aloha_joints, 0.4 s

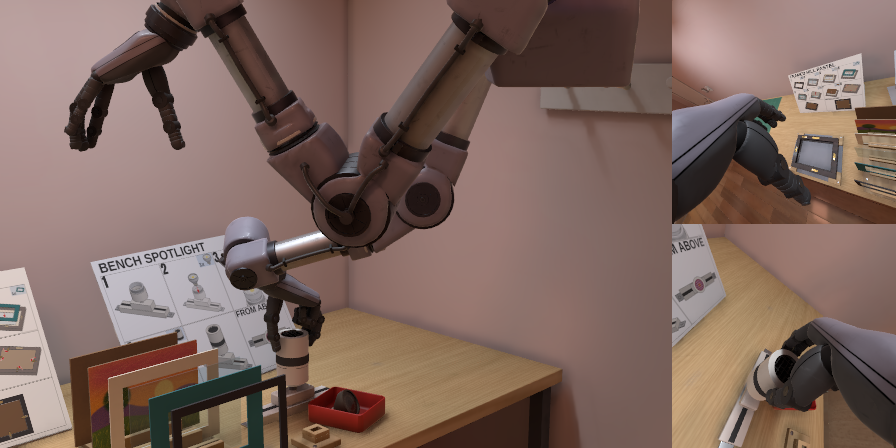R joints 14 -2 59 -28 -99 136, 392 -347 132, 1 0 -100, -68 -73 -1, 51, tips 15 14 124, 23 79 125, 5 79 125, -12 42 56, -28 40 51. L joints 28 -16 124 163 114 171, 511 93 534, 0 0 -100, -100 0 0, 96, tips 15 12 123, 26 -105 124, 5 -106 125, -16 -106 122, -40 -102 103. Torso joints 744. Base. Camera 118 1152 632, 12 -97 -19, -99 -13 -1
[0.492, -0.272, 2.160, 2.848, 1.983, 2.978, 1.00, 0.015, 0.012, 0.123, 0.026, -0.105, 0.124, 0.005, -0.106, 0.125, -0.016, -0.106, 0.122, -0.040, -0.102, 0.103, 0.251, -0.034, 1.023, -0.484, -1.734, 2.376, 0.53, 0.015, 0.014, 0.124, 0.023, 0.079, 0.125, 0.005, 0.079, 0.125, -0.012, 0.042, 0.056, -0.028, 0.040, 0.051, 0.744, 0.000, 0.000, 0.000]

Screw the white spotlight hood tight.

[0.493, -0.270, 2.160, 2.849, 1.986, 2.978, 1.00, 0.015, 0.012, 0.123, 0.026, -0.105, 0.124, 0.005, -0.106, 0.125, -0.016, -0.106, 0.122, -0.040, -0.102, 0.103, 0.402, 0.040, 0.855, -0.127, -1.886, 2.870, 0.38, 0.017, 0.026, 0.122, 0.022, 0.072, 0.124, 0.005, 0.072, 0.123, -0.012, 0.043, 0.055, -0.028, 0.041, 0.050, 0.744, 0.000, 0.000, 0.000]
